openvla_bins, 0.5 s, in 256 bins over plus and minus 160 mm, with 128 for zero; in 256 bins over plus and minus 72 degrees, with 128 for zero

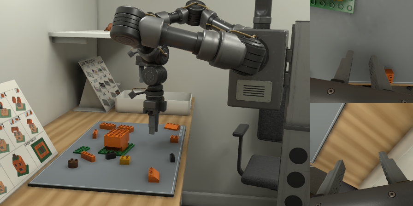R -42 -107 1840, -2 98 20, -65 -17 74, 61. L -5 102 1440, -2 98 20, 32 -18 93, 29. Base. Camera 1242, 2 -98 -20

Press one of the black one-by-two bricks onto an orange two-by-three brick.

128 128 128 128 128 128 142 138 135 134 128 129 128 68 128 128 128
